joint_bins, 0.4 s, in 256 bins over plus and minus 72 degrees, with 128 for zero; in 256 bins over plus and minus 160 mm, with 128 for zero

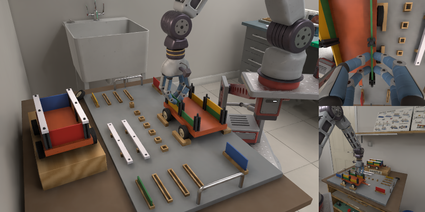R joints 62 28 117 0 36 -2, 503 -423 116, -1 2 -100, 50 -86 -2, 3, tips 18 -9 146, 18 10 146, -18 10 146, -18 -9 146. Torso joints 416. Base. Camera 1342 -412 546, -87 -7 -48, -8 100 1

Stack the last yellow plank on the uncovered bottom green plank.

128 128 128 128 129 128 32 128 124 128 128 131 128 128 131 128 128 124 128 128 128 128 128
